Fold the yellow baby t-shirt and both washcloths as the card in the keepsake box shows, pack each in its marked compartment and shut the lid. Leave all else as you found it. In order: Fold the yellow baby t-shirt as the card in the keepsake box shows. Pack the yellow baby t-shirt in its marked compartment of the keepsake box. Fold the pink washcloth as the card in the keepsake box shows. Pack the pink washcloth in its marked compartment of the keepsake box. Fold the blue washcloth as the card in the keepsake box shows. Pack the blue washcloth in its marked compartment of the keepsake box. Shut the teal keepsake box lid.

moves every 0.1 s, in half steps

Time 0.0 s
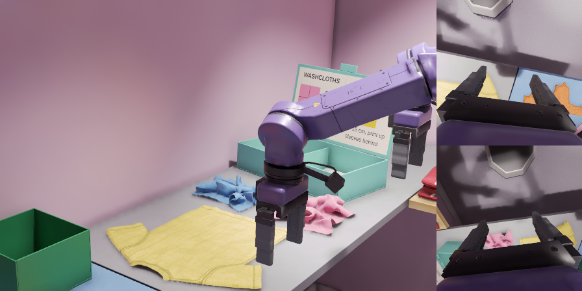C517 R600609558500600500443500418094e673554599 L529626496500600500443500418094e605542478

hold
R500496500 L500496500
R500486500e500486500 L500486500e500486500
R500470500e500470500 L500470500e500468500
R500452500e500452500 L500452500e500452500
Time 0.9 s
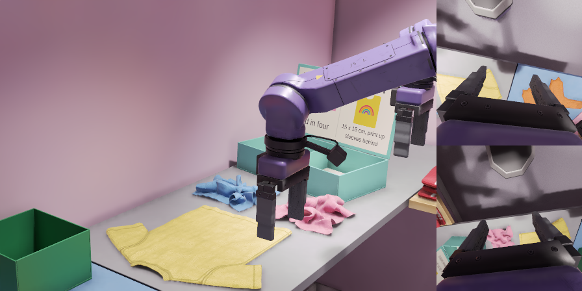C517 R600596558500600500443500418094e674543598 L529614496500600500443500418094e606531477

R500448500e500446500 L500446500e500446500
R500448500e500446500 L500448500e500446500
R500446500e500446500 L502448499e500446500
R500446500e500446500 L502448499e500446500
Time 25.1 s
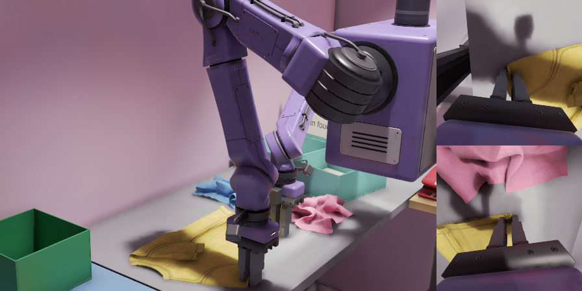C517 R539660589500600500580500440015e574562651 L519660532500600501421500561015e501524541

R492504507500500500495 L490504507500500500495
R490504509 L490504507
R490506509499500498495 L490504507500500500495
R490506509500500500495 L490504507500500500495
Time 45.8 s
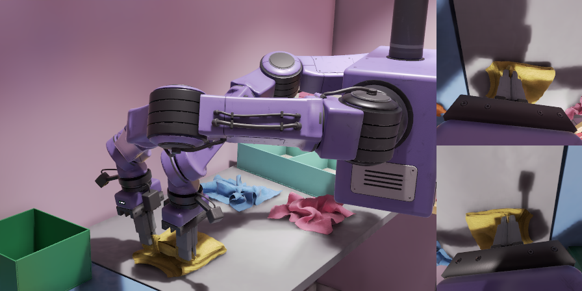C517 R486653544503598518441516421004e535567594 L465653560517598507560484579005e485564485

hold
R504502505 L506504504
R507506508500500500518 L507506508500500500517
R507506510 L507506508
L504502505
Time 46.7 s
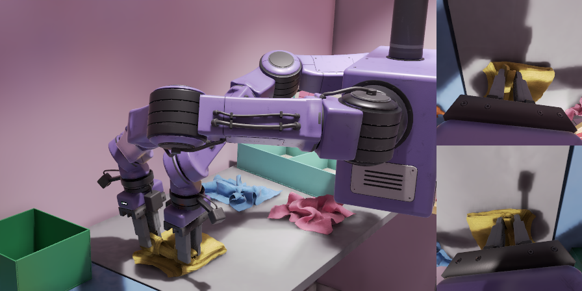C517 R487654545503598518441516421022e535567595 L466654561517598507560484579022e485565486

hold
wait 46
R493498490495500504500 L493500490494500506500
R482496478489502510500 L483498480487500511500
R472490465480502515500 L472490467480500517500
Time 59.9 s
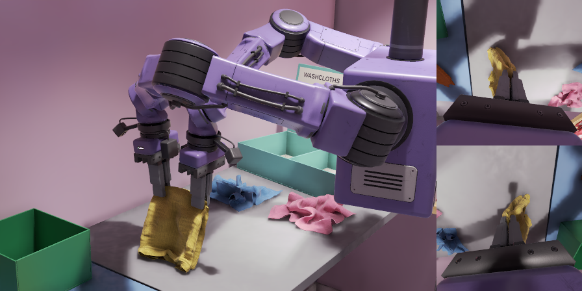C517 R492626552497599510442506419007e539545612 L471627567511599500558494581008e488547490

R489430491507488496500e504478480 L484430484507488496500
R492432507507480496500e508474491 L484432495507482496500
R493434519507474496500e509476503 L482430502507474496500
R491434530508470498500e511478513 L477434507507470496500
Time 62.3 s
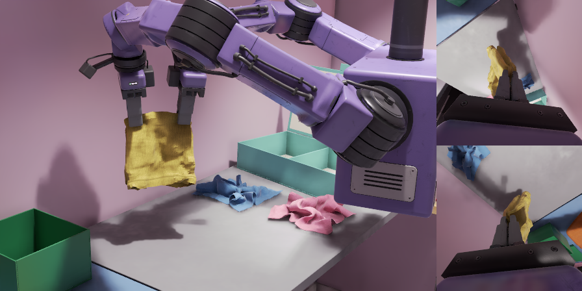C517 R482591581485596523523526406007e548538629 L457591574503596527477474594008e495532485

hold
hold
hold
hold
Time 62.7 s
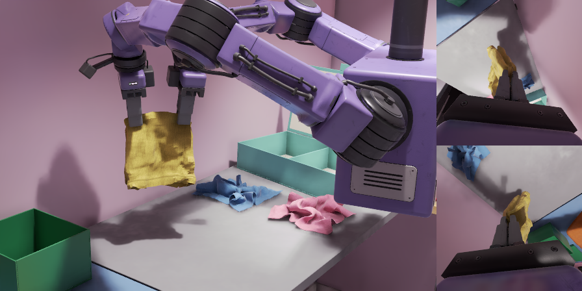C517 R482591581486596523523526406007e548538629 L457591574503596527477474594008e495532485

hold
hold
hold
hold
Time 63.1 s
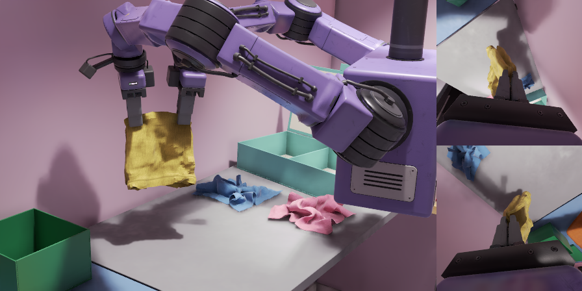C517 R482591581486596523523526406007e548538629 L457591574503596527477474594008e495532485

hold
hold
hold
hold
hold
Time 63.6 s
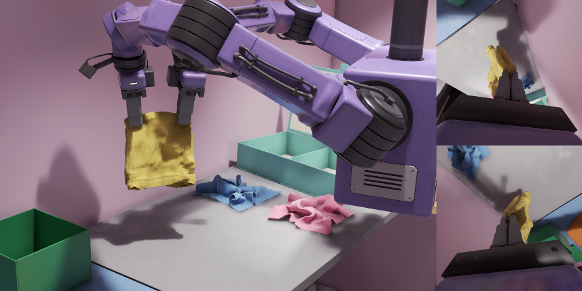C517 R482591581486596523523526406007e548538629 L457591574503596527477474594008e495532485

B500500498
B500500492
B500500482
B500500472
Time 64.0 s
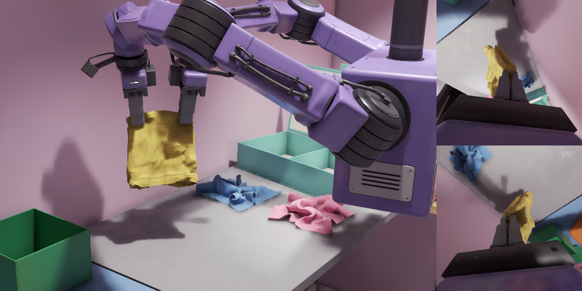C517 R483591584486596524520526406007e550538630 L458591579504596528480474594008e493532488

R503498503 L502500506 B500500463
B500500455
R503500503 B500500447
L503500501 B500500440
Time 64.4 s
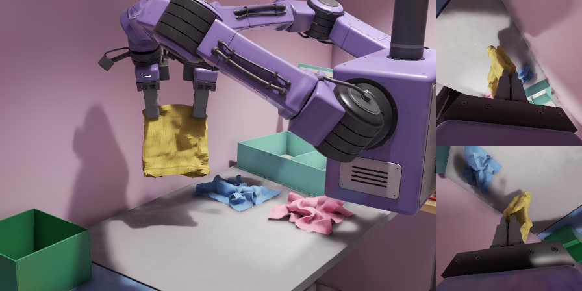C517 R491591600490596525507526404007e562538635 L466591598508596527493474596008e488532501

B500500434
L503500501 B500500429
R503498501 B500500424
R503498501 L503498501 B500500420
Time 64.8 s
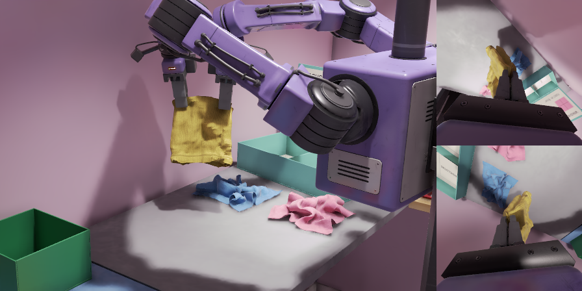C517 R507591621495596527487526404007e584538641 L482591625513596524513474596008e484532525

Re499506503 B500500417
R502498499500502500500 B500500415
R502500499 B500500414
B500500415
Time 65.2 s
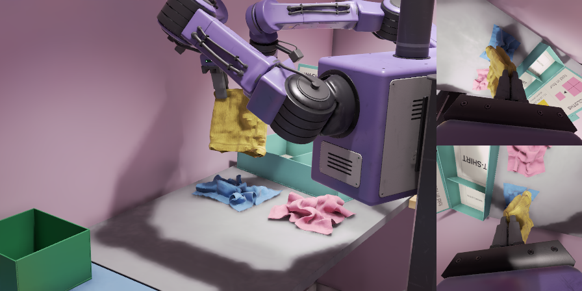C517 R532591641502596527463526411007e610539641 L508591651519596520536474590008e485532553

B500500416
B500500419
B500500423
B500500428
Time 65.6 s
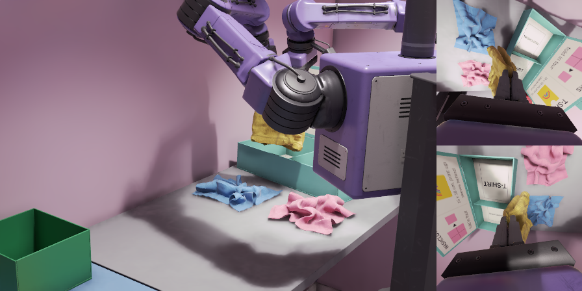C517 R558591654508596526444526422007e635539636 L537591668523596516556474579008e493531579

B500500433
B500500439
B500500447
R497498499 L497500499 B500500455
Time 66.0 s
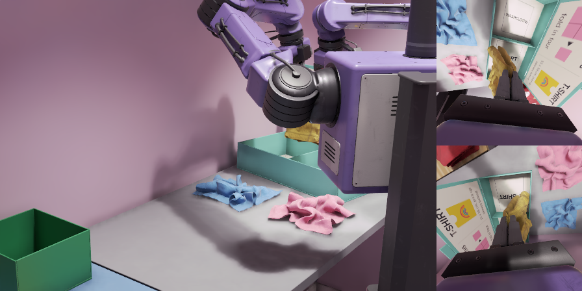C517 R579591659513596524431526432007e652539628 L561591677525596511568474568008e502531597

B500500464
B500500472
R497500499 B500500481
L497500499 B500500491
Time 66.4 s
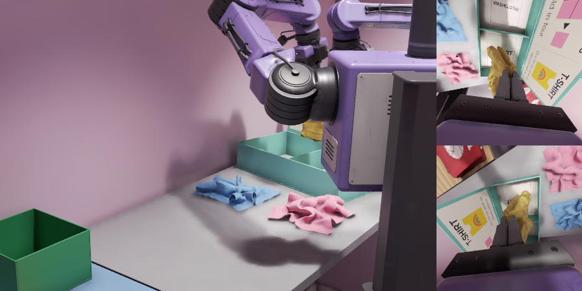C517 R588591660514596523426526438007e660539623 L571591679526596510573474563007e508532605

R497500499 L496498499
hold
hold
L500500500
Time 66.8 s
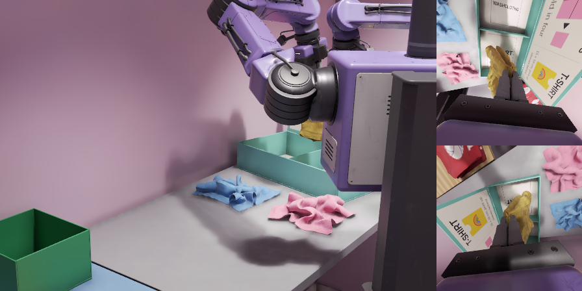C517 R588591660514596523426526438007e660539622 L570591679526596510573474563007e508531606

hold
hold
R500500500
hold
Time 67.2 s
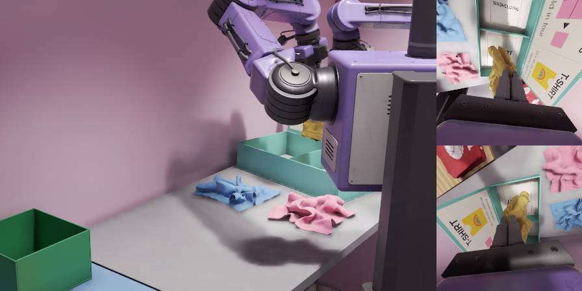C517 R588591660514596523426526438007e660539622 L571591679526596510573474563008e508532606

hold
hold
hold
hold
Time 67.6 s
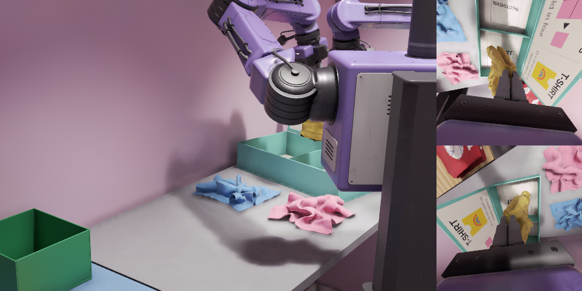C517 R588591660514596523426526438007e660539622 L571591679526596510573474563007e508532606

hold
hold
hold
hold
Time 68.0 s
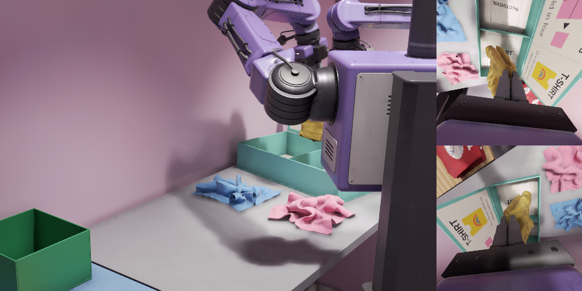C517 R588591660514596523426526438007e660539622 L571591679526596510573474563007e508532606

R511500509502500499500 L511500507502500499500
R521500519501500497500 L521502519
R535504531503500497500 L535504531503500497500
R545508540504498494500 L544508538504500494500
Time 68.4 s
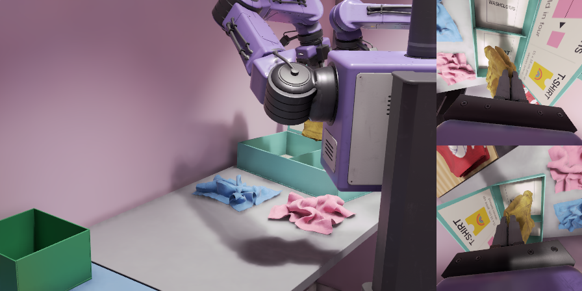C517 R591591663516596524427528438007e661539622 L574591682527596511573473563007e511532607

R548514543504498494500 L549514541506498494500
R547518542506498494500e527522506 L547518542506498494500
R544520538506498494500 L544520538506498494500
R541524535506498494500 L541524535506500494500
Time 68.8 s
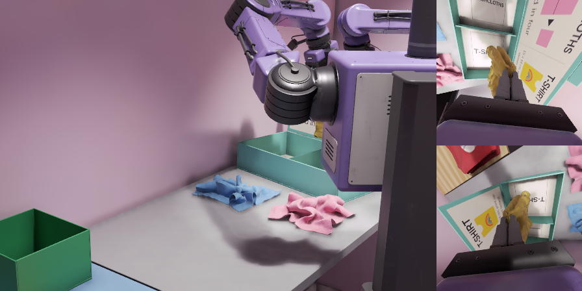C517 R598594669518595527428532438007e666542623 L581594689530595514572469563007e518536612

R538528534 L540528533507500496500
R538534532505500496500 L538534532507500496500
R535542531505500496500 L535542529505500496500
R531550526505500496500e517532507 L529548526504500494500
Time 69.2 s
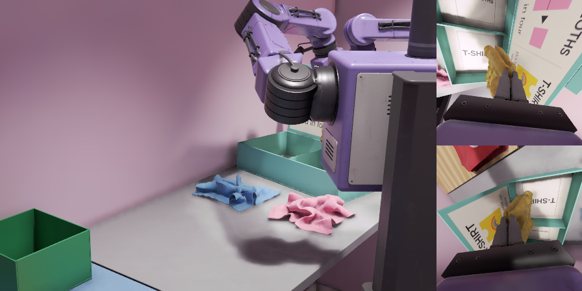C517 R605600676520593530430535438007e669546624 L588600695532593517571465561007e523540615

R523554520503500497500e513536508 L523554520
R517556513 L518556515
R509558508501500497500 L511558509
R506558504 L506558504
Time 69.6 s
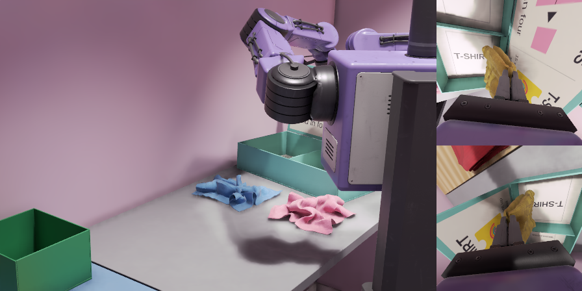C517 R607609678522593531430537439007e671551625 L591609697534593517570463561007e527546618

R503552501 L503550501
R503540501 L500540500502500499500
L500524500
R502510499
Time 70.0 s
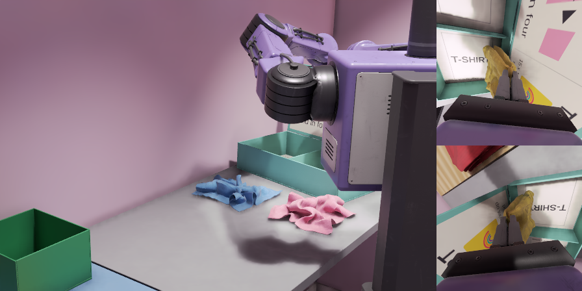C517 R608616678522592531431537438007e671554626 L591616697534592518570463561007e527549619

hold
R499500498
hold
hold
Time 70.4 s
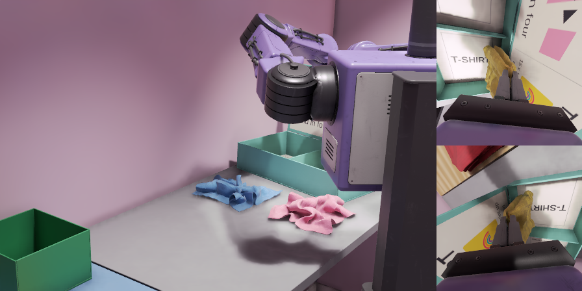C517 R608616678522592531430537439007e671554626 L591616697534592518570463561007e527549619

hold
hold
hold
hold
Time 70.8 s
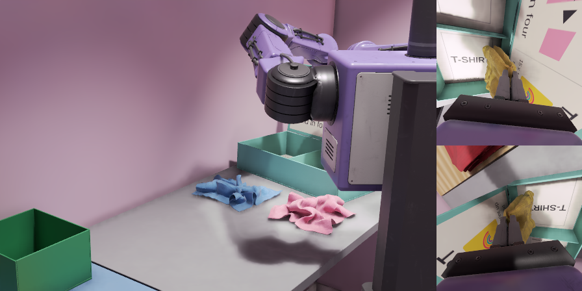C517 R608616678522592531430537439007e671554626 L591616697534592518570463561007e527549619

hold
hold
hold
hold
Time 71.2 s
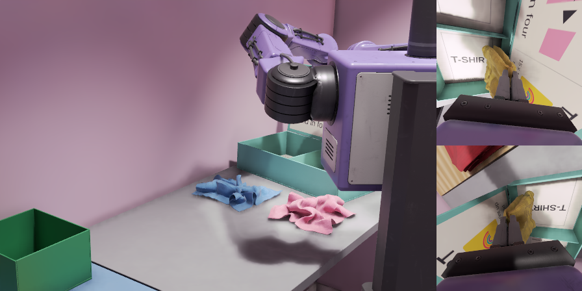C517 R608616678522592531430537439007e671554626 L591616697534592518570463561007e527549619

hold
hold
hold
hold
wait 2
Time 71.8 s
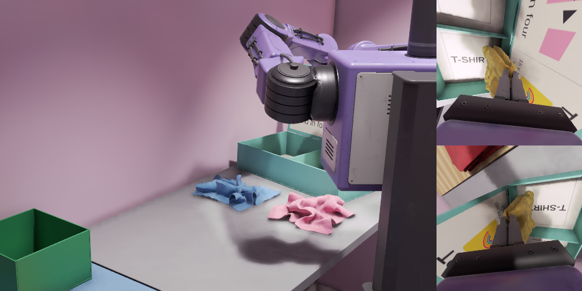C517 R608616678522592531430537439007e671554626 L591616697534592518570463561007e527549619

R500508500502502499500e501512502 L500508500
R500518500 L500518500501500497500
R497528499503502497500 L497528499
R494534496 L495534497503500497500
